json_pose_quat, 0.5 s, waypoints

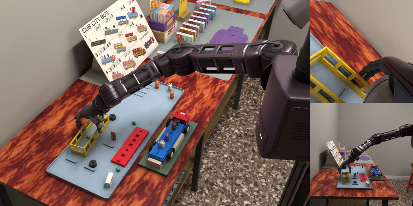R 659 -222 55, 0 0 -100, 97 -25 0, 70, tips 12 -2 105, 20 81 105, 6 80 105, -8 34 55, -17 33 50. Base. Camera 332 675 987, 7 -75 -66, -100 -10 0
{"arm": {"position": [0.659, -0.222, 0.055], "rotation": [0.002, 0.791, 0.612, 0.000], "gripper": 0.070, "thumb": [0.012, -0.002, 0.105], "index": [0.020, 0.081, 0.105], "middle": [0.006, 0.080, 0.105], "ring": [-0.008, 0.034, 0.055], "little": [-0.017, 0.033, 0.050]}, "base": [0.000, 0.000, 0.000]}

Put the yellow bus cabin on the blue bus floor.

{"arm": {"position": [0.659, -0.223, 0.055], "gripper": 0.056, "thumb": [0.013, 0.004, 0.105], "index": [0.020, 0.070, 0.105], "middle": [0.006, 0.072, 0.105], "ring": [-0.008, 0.035, 0.054], "little": [-0.018, 0.034, 0.049]}}
